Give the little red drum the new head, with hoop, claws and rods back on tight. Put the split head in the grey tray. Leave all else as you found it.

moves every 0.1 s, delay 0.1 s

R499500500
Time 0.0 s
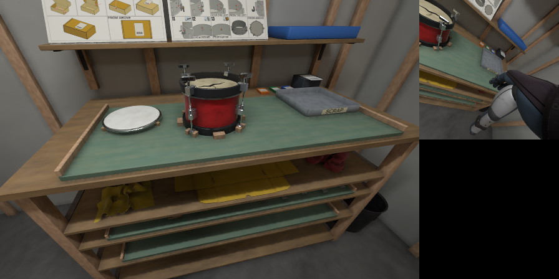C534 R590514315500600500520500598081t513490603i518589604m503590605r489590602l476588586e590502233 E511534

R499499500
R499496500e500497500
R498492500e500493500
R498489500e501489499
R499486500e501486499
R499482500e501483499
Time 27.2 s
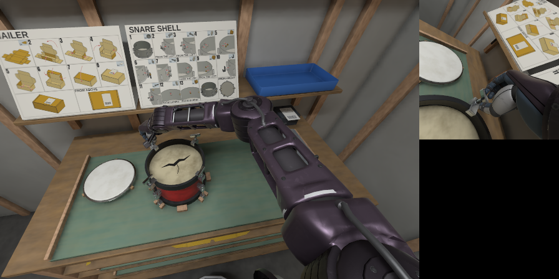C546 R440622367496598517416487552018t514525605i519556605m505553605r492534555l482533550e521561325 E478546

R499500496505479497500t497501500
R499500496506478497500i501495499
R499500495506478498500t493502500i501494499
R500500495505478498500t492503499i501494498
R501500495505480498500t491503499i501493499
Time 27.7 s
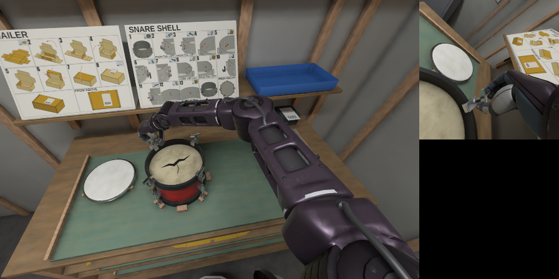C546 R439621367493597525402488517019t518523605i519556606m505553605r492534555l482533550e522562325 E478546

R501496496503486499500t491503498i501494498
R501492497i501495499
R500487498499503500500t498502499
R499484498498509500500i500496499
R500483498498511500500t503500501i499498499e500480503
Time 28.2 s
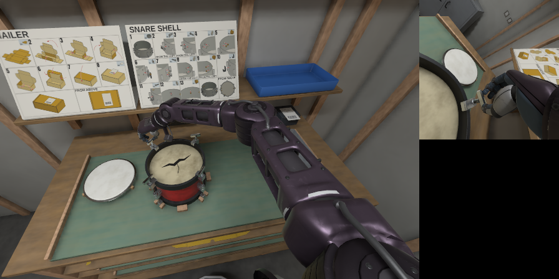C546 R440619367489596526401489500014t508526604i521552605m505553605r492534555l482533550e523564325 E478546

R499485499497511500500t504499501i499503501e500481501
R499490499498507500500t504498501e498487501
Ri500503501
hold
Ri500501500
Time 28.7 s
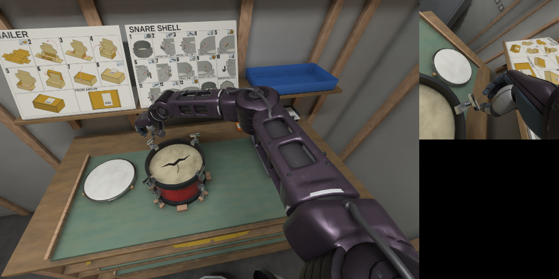C546 R439613367493597524402489514016t512525605i520553605m505553605r492534555l482533550e523556326 E478546

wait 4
R500499498
hold
hold
hold
R510500501498506501500
R523500503496513501500
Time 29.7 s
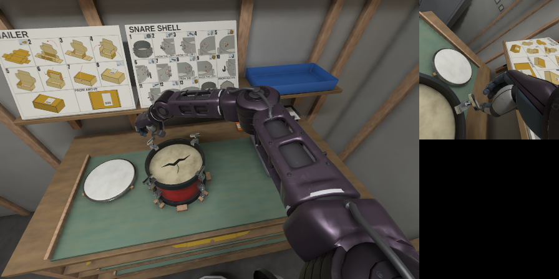C546 R440613367493597524402489514016t512525605i520554605m505553605r492534555l482533550e523556326 E478546

R538500506495521502500
R548500508493526502500
R555500509492530503500
R557501510491532503500
R555501510491531503500e536498495
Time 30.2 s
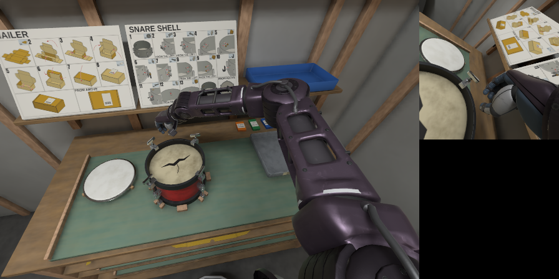C546 R459613370497599516414489550016t512525605i520554605m505553605r492534555l482533550e539552326 E478546

R550502509492529502500
R538506506494523501500
R524512503496517501500
R512517501497511501500
R504518500499506500500
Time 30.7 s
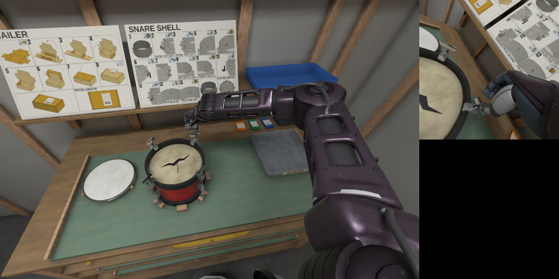C546 R481616374498600506444494583016t512525605i520554605m505553605r492534555l482533550e553553323 E478546

R500513499501497499500
R498505498502488497500
R499500498502482496500
R499498498502480496500
R499499498502480497500e499492501
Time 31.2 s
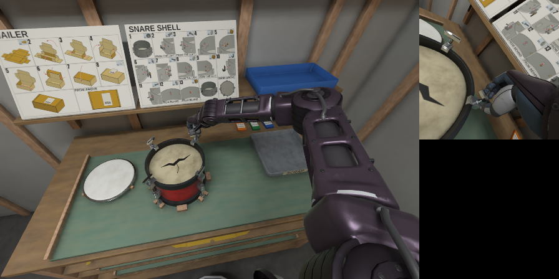C546 R483621374500600506437495578017t512525605i520554606m505553605r492534555l482533550e553555323 E478546

R498499498503480497500
R498499497503480496500
R499499497503480496500i500497500
R499499496504480497500t500501500i500497499
R499500496504480497500i500496499
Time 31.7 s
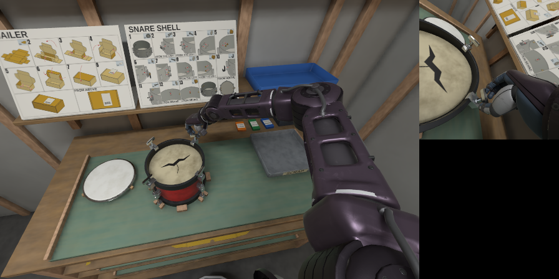C546 R483621375503599511414497551019t514524605i520556606m505553605r492534555l482533550e552553323 E478546

R499500495504479497500i501495498
R499500495504479497500t496503499
R499500494504479498500t494503499i501493499
R500500494504479498500t492504499i501493499
R500499494504481498500
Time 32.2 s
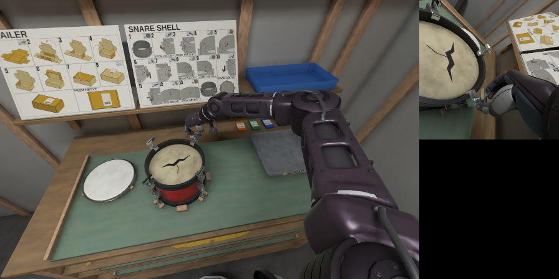C546 R482621375502598520402498519020t517523605i519556606m505553605r492534555l482533550e553558323 E478546

R500498495503484498500t492504498i501493498
R500495496502491499500t495504498i501494498
R500492498t498502499
R500486499499505500500
R500483499497510500500t502500500e504484499
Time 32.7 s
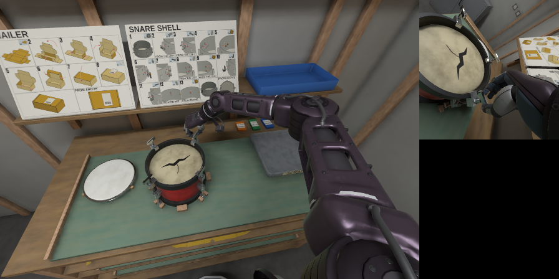C546 R482620374499597524400500498014t508527603i521552605m505553605r492534555l482533550e553560323 E478546

R500483498497512501500t504498501i499499500
R499486498497510501500i499503501
R499492499499506500500i499504501
R499497499
R499499499500501500500
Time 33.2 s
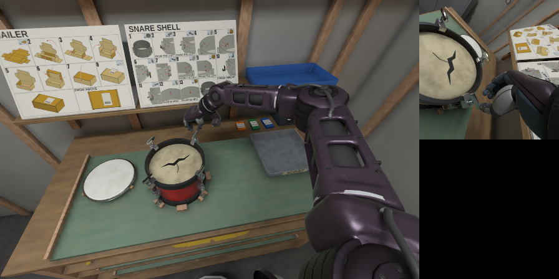C546 R483613374502598520401499514015t512525604i520551605m505553605r492534555l482533550e554554323 E478546

Ri500501500
hold
Rt504501500i501504501m500501500
Rt523511498i502519501m500512503r500500504l500500501
Rt539526488i503545494m500531504r498508529l500499511
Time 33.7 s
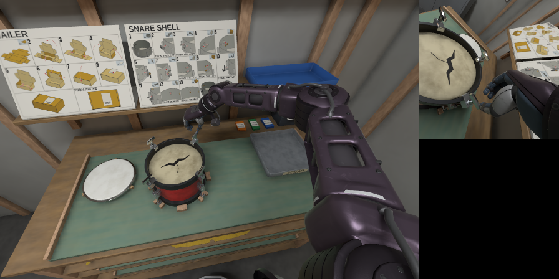C546 R482613374502598520401499515017t515526604i520556606m505554606r492534555l482533550e554554323 E478546

Rt539541474i502554483m499555494r495543545l493517533
Rt519547464i500543479m498560480r493579527l484554531
Rt496540468i499523483m498541480r494575502l483568510
Rt491523481i500510491r499545485l489550492
Rt495508493i500502498m500503497r501512492l497519489
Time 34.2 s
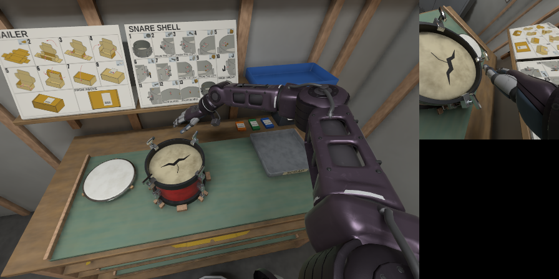C546 R483613374502598520401499515027t554581567i522616586m504624592r485609593l466589583e554554323 E478546

Rt497497505i501495505m500478513r501495503l500503498
Rt493490512i502486512m500433511r503456514l503481510
Rt485486514i502482513m501413478r505422491l511446505
Rt480485510i501481512m501435450r505428459l515435478
Rr503461449l511456459
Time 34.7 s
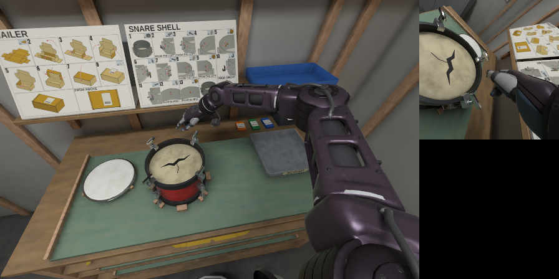C546 R483613374502598520401499515000t540574577i524602597m504544590r490552594l474561587e554554323 E478546

Rt493494502i500493503l507485467
Rt498498500i500497501m500501494
Rt499498500m500501498r500500497l501501496
R501499498498503499500t499499500r500500499l500500498
R505498497495510499500
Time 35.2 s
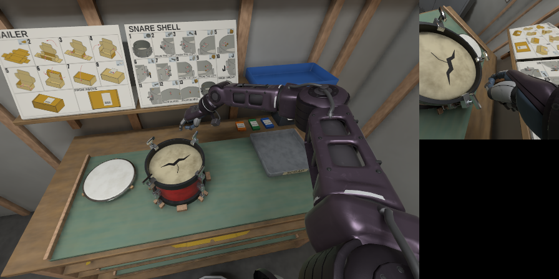C546 R483613374502598520401499515000t528566579i524592602m504534554r492531550l482531548e554554323 E478546

R510498496491517498500l500500499
R514498495488523497500
R514501494487524497500
R513507495489522498500l500500499e502493499
R509514496492516498500e499497500
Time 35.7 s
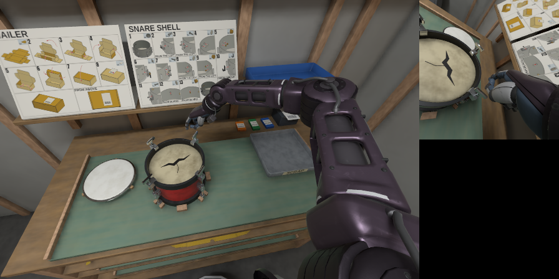C546 R489613372509600500412508546000t528566579i524592602m504534554r492531550l482531546e555550323 E478546

R504520498496508499500
R501519495
R500510488
R504502483
R511498482
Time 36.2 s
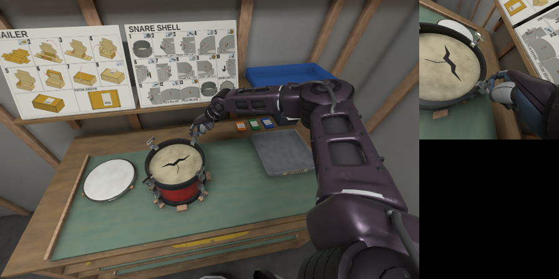C546 R491621369510599493417512555000t528566579i524592602m504534554r492531550l481531546e556551322 E478546

R516498488
R520499498
R518499508i499496502
R512499517i498495502
R502500521i497495502
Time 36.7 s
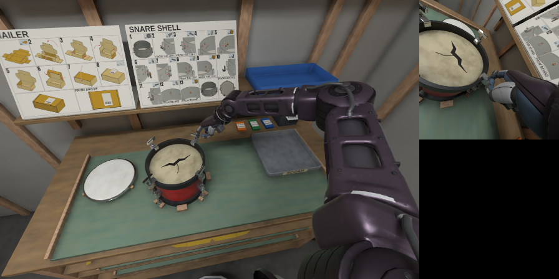C546 R499620368510599494417512554000t528566579i527594601m504534554r492531550l481531546e563551320 E478546

R491500520
R481499513e479500507
R477499503i498502499e480496507
R478499492i499503499e488496504
R484499483e499496500
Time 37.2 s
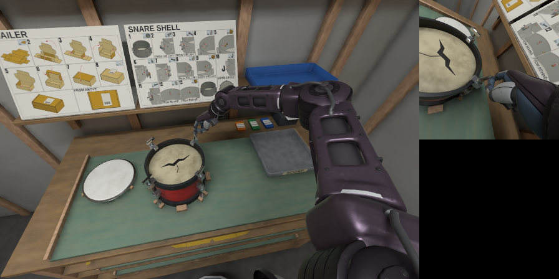C546 R493621374510599493417512554000t528566579i521586604m504534554r492531550l481531546e555552322 E478546

R493499477i502505499e507495498
R504498476i502505498e515494495
R513498481i503504498e519494493
R520499489i503501499
R521499501i503499500
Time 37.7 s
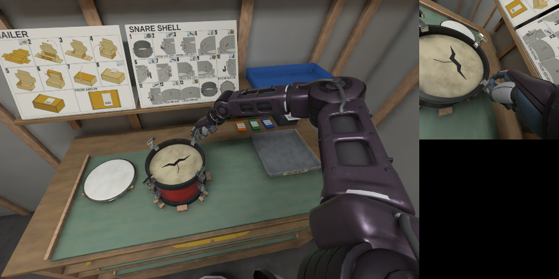C546 R494620366510599494417512555000t528566579i523597600m504534554r492531550l481531546e559549321 E478546

R518500512i503498501
R510500519i501497502
R499499521i499496502
R489499519i494496502
R481500514i492498502
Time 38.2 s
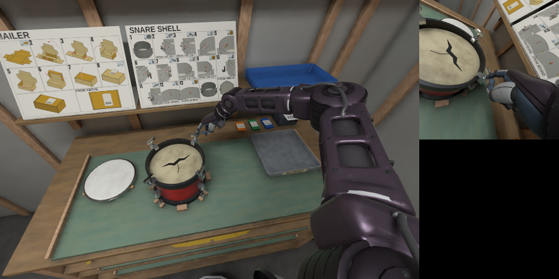C545 R498620372510599494416512553000t528566579i532589602m504534554r492531550l481531546e560551322 E478546

R477500504i494502500
R478500491i497505499
R484499481i498506499
R494498475i500506499e508490497
R506498476i502505498e516491494
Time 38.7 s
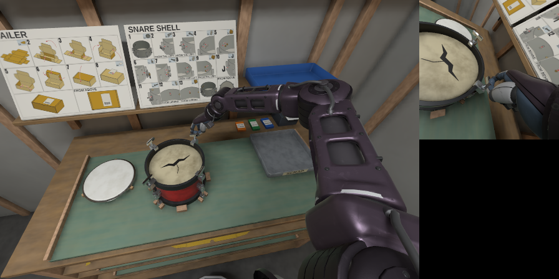C546 R490620370510599494417512555000t528566579i520590603m504534554r492531550l481531546e555551322 E478546

R517499483i503503498e519494493
R521499494i502503498e518499493
R521499505i502499501
R514500515i501496502
R506499521i499493503
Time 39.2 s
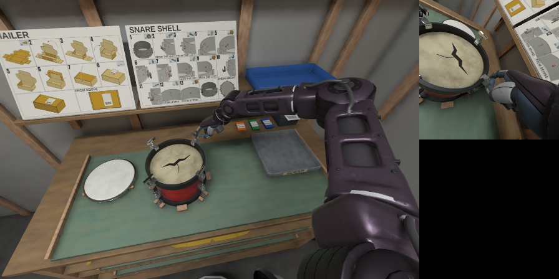C546 R498620367510599494417512554000t528566579i527599599m504534554r492531550l481531546e562549320 E478546

R495499521i497494502
R485499518
R478500508i497502499
R476499497i497503499
R480498486
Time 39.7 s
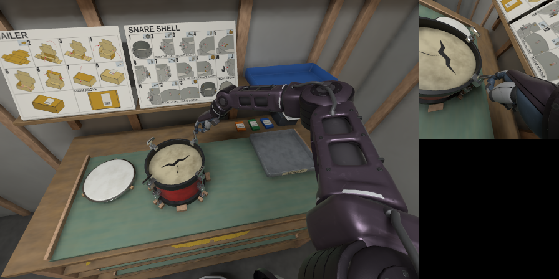C546 R494620374510599493417512554000t528566579i523587603m504534554r492531550l481531546e555552322 E478546

R489498478i500504499
R499498476i501505498e511491496
R510499478i503503499e516491494
R518499487i504501500
R522499497i504498501
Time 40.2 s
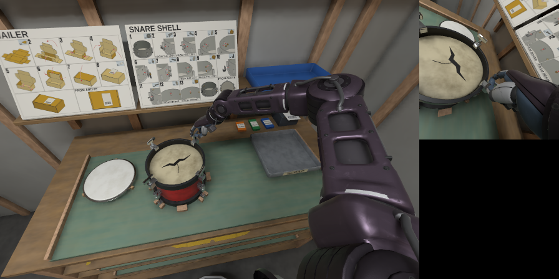C546 R493619366510599494417512555000t528566579i522597600m504534554r492531550l481531546e558548321 E478546

R519499508i502496502
R512500517
R502500520i498494503
R492500520i496496502
R483499515i496499500
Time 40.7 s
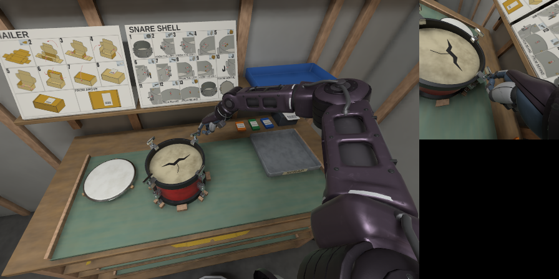C545 R499619372510599493417512554000t528566579i528590603m504534554r492531550l481531546e561550321 E478546

R477499506i497501500
R478499496i498503499
R482499488i499504499
R490499485i501504499
R495499485i502506498e502492499
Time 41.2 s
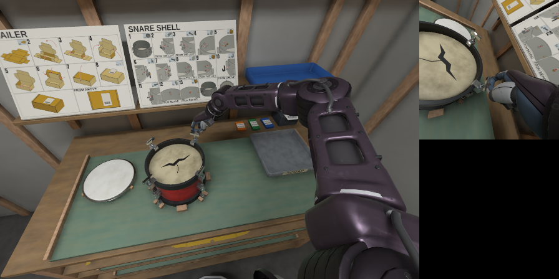C546 R491619372510599494417512555000t528566579i520588603m504534554r492531550l481531546e554550323 E478546

R499499488i502505498e503494499
R500498492i502503499
Ri502500500
hold
hold
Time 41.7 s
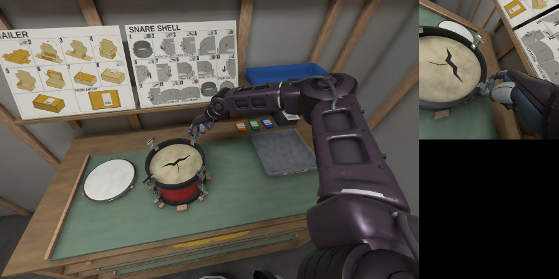C546 R490619369510599494417512555000t528566579i524593602m504534554r492531550l481531546e555548323 E478546

hold
hold
R499489500
R496480502
R479480499
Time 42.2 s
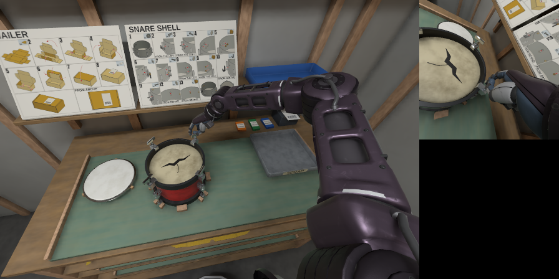C546 R490617369510599494417512554000t528566579i524593602m504534554r492531550l481531546e555547322 E478546

R461486495
R446492492
R440497491e453497507
R439501490e448499505
R441501491e449502501
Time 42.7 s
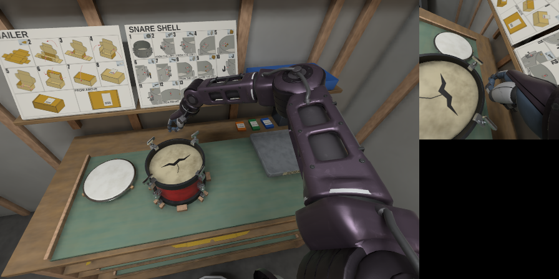C546 R468612367510599493417512554000t528566579i524593602m504534554r492531550l481531546e541545325 E478546

R448504492e453508499
R458509493e461511497
R475517495e475515498
R490523496e488515499
R498517492e497506500
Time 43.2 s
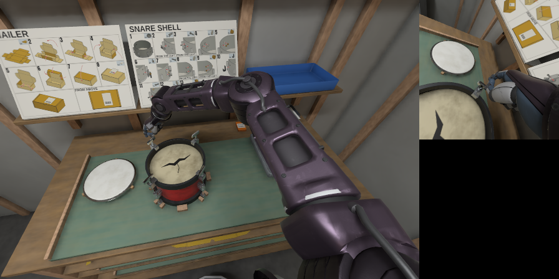C546 R448617364511599493417512554000t528566579i524593602m504534554r492531550l481531546e520549325 E478546

R501507486
R506500481
R513499482500500500500
R519499492
R521499502
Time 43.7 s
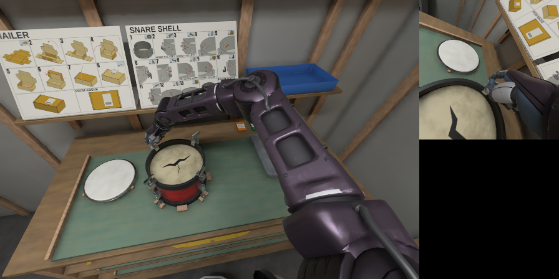C546 R451621358510599494417512555000t528566579i525596601m504534554r492531550l481531546e522548325 E478546

R517499512i499496502
R509499519
R498500521i497496501
R487500519
R479499509i497500500
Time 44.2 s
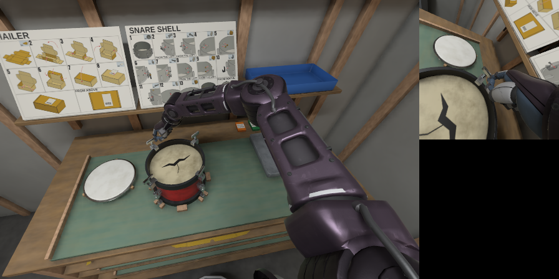C546 R455621365510599493417512554000t528566579i525588603m504534554r492531550l481531546e525551326 E478546

R476499499i498504499
R480499487e486496497
R487499479i500504499e493489499
R498498477i501505498
R508498477i503504498
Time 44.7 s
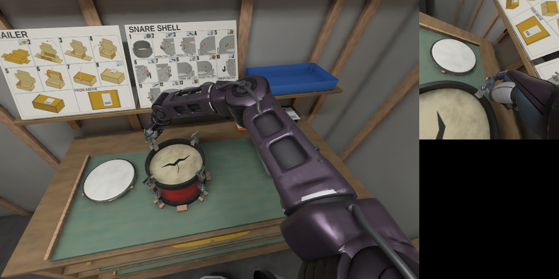C546 R447620362510599493417512555000t528566579i520591602m504534554r492531550l481531546e518550325 E478546

R517499484i504502499
R522499494
R520499506i502496502
R515499515i500494503
R505500521i498494503
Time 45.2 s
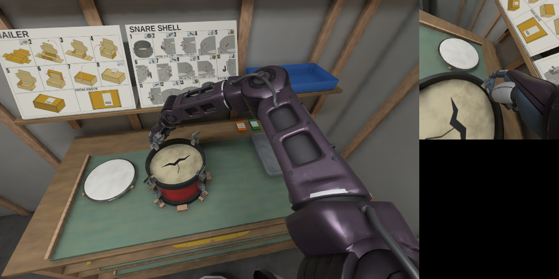C546 R455620360510599493417512554000t528566579i527597600m504534554r492531550l481531546e526546326 E478546

R496500522i498495502
R485500516i496499500
R478500507i496502499
R477499495i497503499
R480499485i499507499e487492497
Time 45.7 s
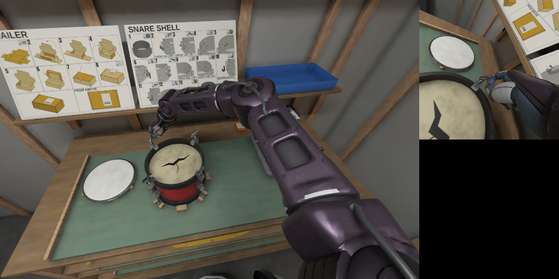C546 R450620367510599493417512554000t528566579i522585604m504534554r492531550l481531546e520552325 E478546

R489498478i501507498
R499499475i502505498
R511499479i502503498
R520499487i503500500
R522499500i503500500
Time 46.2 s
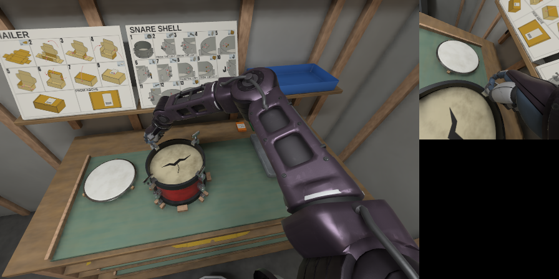C546 R450620358510599494417512555000t528566579i522597600m504534554r492531550l481531546e521547325 E478546

R519499510i503498501
R511500517i501497501
R502499521i499496502
R491500519i496496502
R481500515i495498502
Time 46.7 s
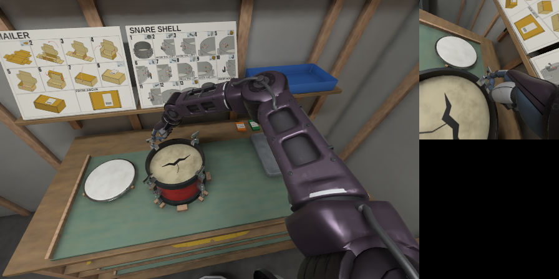C545 R456620365510599493417512554000t528566579i529591602m504534554r492531550l481531546e526549327 E478546

R476500504i496500500
R476499492i498503500
R483499482i499507498e490491498
R493498476i502507498
R504498475i502506498
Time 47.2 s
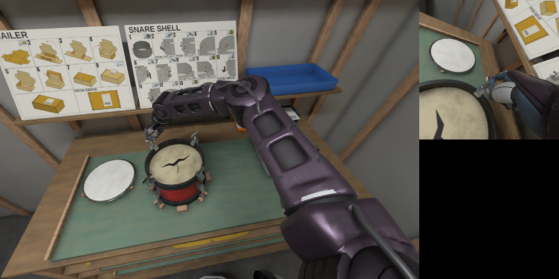C546 R447620363510599493417512555000t528566579i520591603m504534554r492531550l481531546e518550324 E478546

R514499480i502501499
R520499492i502498500
R522499503i502495501
R516499513i502496501
R508500519
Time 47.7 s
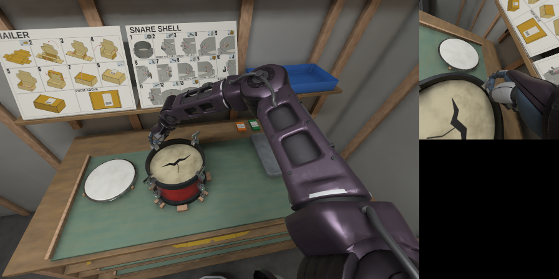C546 R455620359510599493417512554000t528566579i526596600m504534554r492531550l481531546e526545326 E478546

R497500521i498496502
R487500519i498498501
R479499510i498500501
R476499499i498503499
R480499490i498505499e484496497
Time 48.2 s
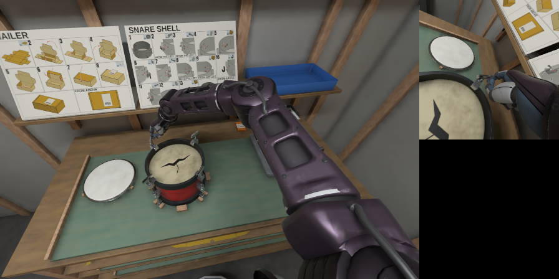C546 R451620367510599493417512554000t528566579i524586604m504534554r492531550l481531546e521551325 E478546

R486499485i499507498
R493499484
R498499486i502504498
R501499491i503501499
R501499495i502500500
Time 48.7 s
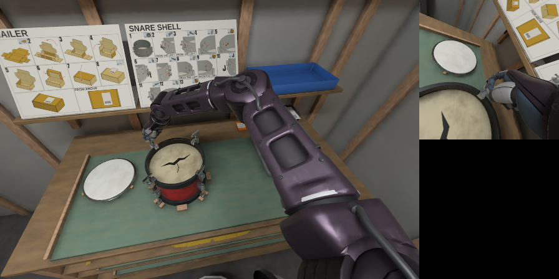C546 R447619362510599493417512555000t528566579i523593601m504534554r492531550l481531546e518547325 E478546

Ri501499501
hold
hold
Ri500499500
hold
